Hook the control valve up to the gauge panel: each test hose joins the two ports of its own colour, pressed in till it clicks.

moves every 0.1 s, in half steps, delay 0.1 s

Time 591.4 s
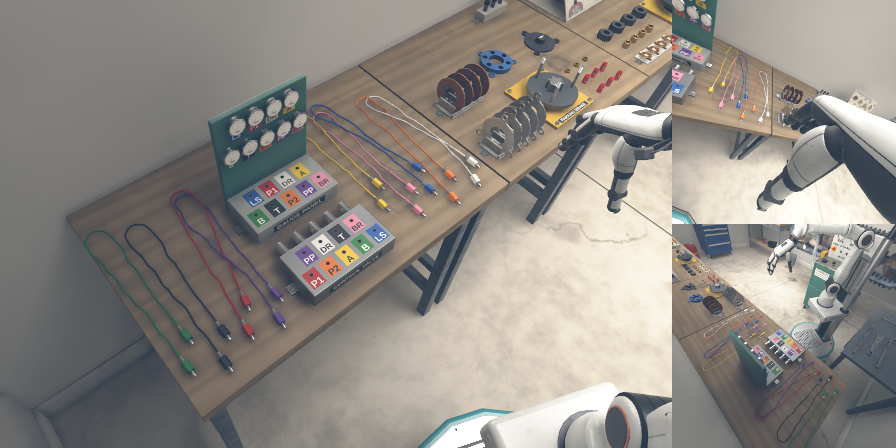C555 R633690415500600500470500595137t521485675i530648677m506649678r482650673l460647646e636630283

hold
Ri499500500m500498500
Ri497500500m500473498r500485502l500497502
Ri494500500m501437479r501441491l502469509
Ri493500499m502425446r502417458l509424494
Rm503449440r503434425l510416453
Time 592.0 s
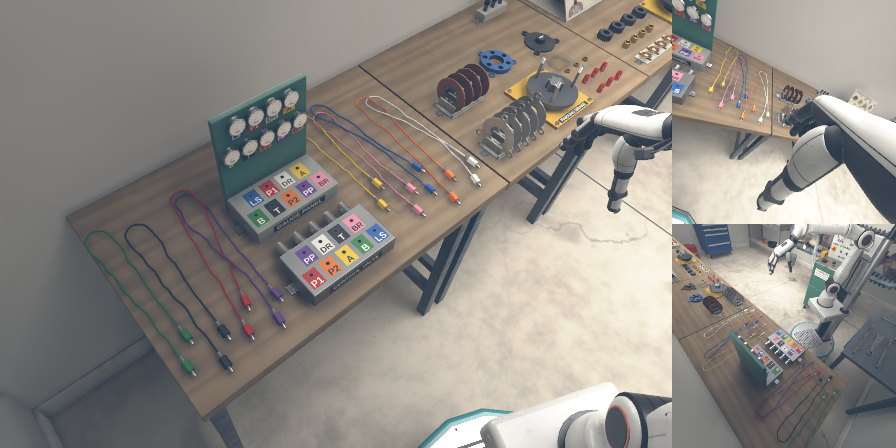C555 R633690415500600500470500595125t521485675i526649677m506613672r482622674l461636651e636630283

Rm502481460r501474440l505452435
Rm501496486r501495474l502489452
R500500500m500499491r501500497l500501485
Rr501500497l501500497
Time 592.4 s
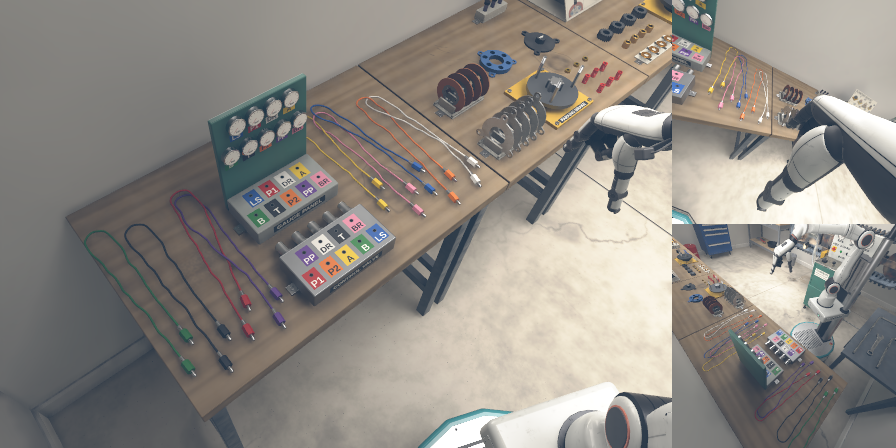C555 R633690415500600500470500595097t521484675i522643678m509562612r485557599l469555591e636630283

Rr501500497l501500497 B504500500
Rr500500497l500501496 B515501500
Rr500500497l500500498 B529503500
Rl500500499 B542505500
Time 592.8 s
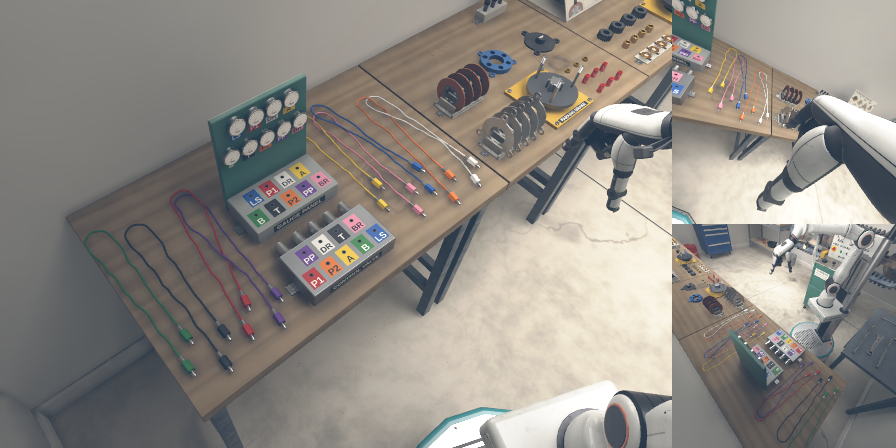C555 R632690417500600501470499595097t521484675i522643678m509562606r486557597l470555586e636630285

Rr500500498 B551505500
B558505501
B560506501
B558506500
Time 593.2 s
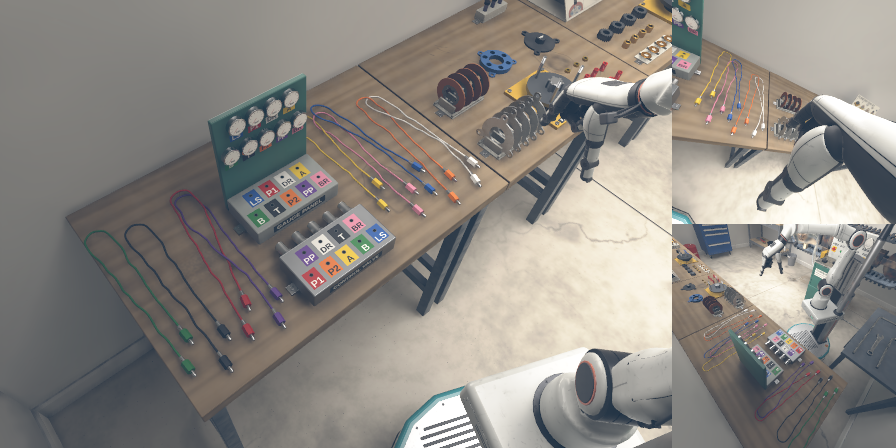C555 R625690434500600501470499595097t521484675i522643678m509562606r486557594l470555585e627630305

B553505500
B543504500
B532503500
B518502500
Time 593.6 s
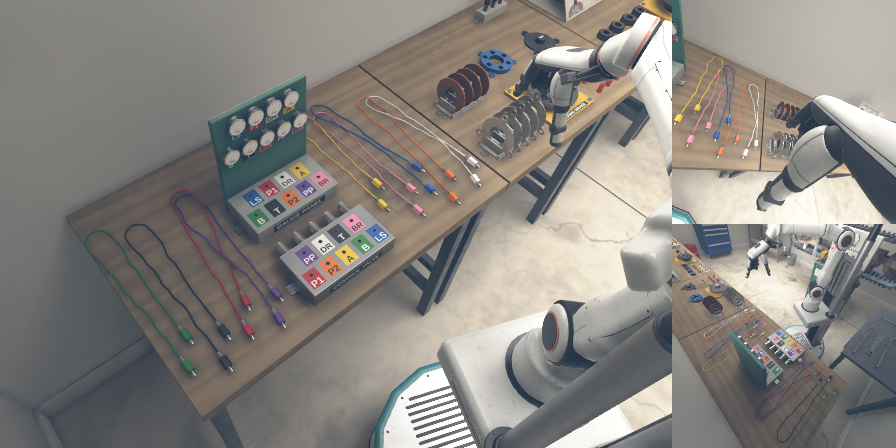C555 R614691459500600500470500595097t521484675i522643678m509562606r486557594l470555585e618630326

hold
hold
hold
hold
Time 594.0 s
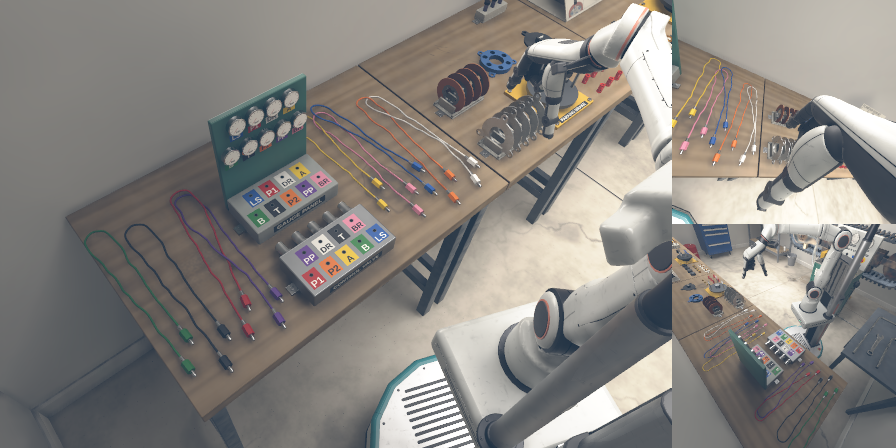C555 R612690462500600500470500595097t521484675i522643678m509562606r486557594l470555585e616630330

hold
hold
hold
R522494517507506493500t500502501i499500500
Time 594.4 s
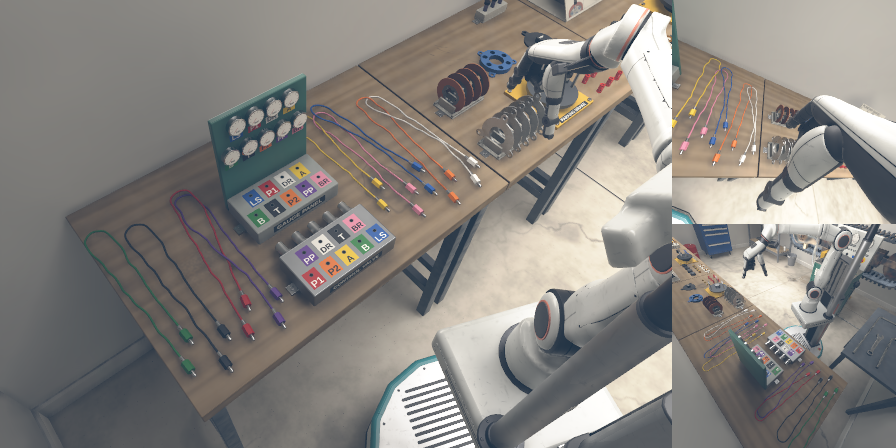C555 R612691463500600500470500595097t521484675i522643678m509562606r486557594l470555585e616630330

R548488536515514483500t500507501i500494500
R571474557526520477500t500511501i500490500
R583456573536522471500t500513501i500490500
R583436583545520470500i500490500
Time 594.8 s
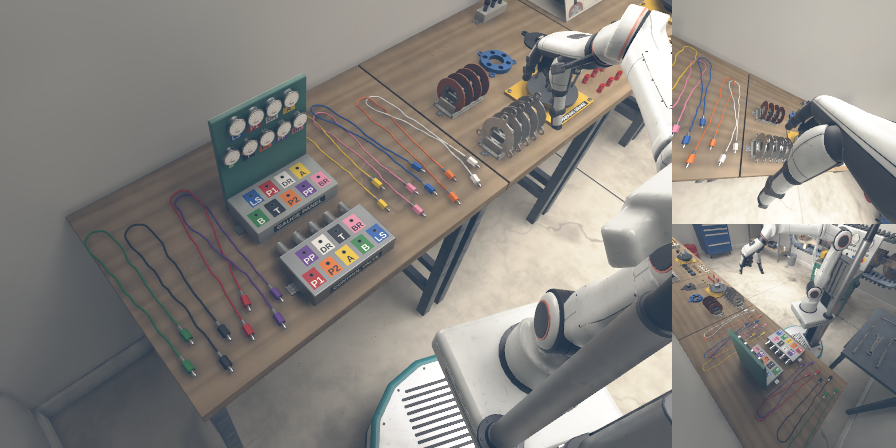C555 R622688471511599510478492597088t521490676i522636678m509562606r486557594l470555585e616630331

R571418587549514469500i500489500
R549402590555506470500t500504498i500490499
R525398586554500473500t500509500i500490500
R503416564545494481500t500511500i500488494
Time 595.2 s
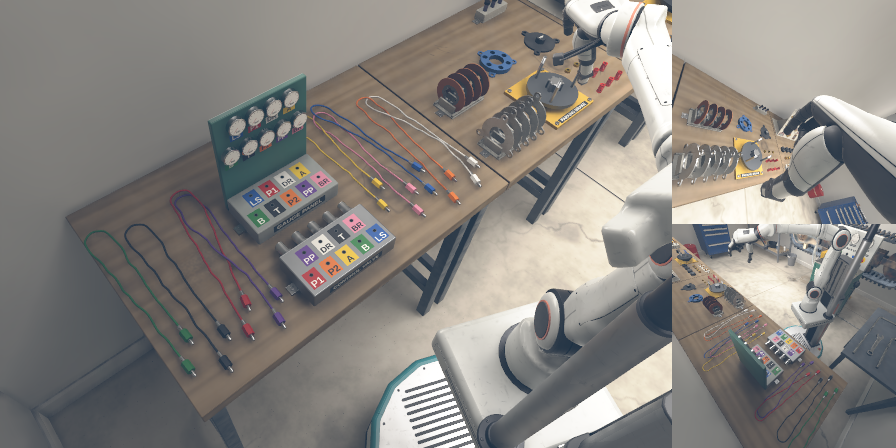C555 R638670491533586540484464592070t522501677i521622678m509562606r486557594l470555585e617630333

R487438543533492489500t500512500i500488488
R484450531526492493500t500510500i502488481
R485452533525490494500t500509498i502489485
R484454531523490495500t500509492i502491492
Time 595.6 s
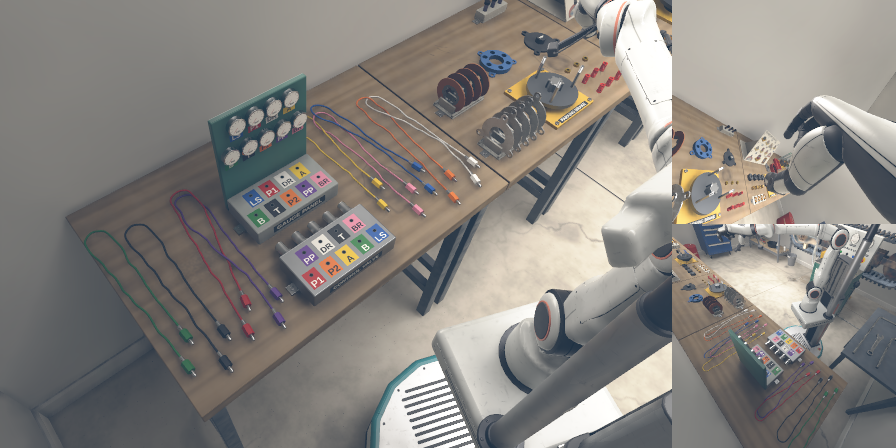C555 R637655504538570561476444579046t522516677i522604664m509562606r486557594l470555585e617629335

R475460528521486492500t500511483i500497498
R465464524519484488500t501510481i500498500
R465464524518484487500t502510487
R465464524518482487500t500501502i501496499
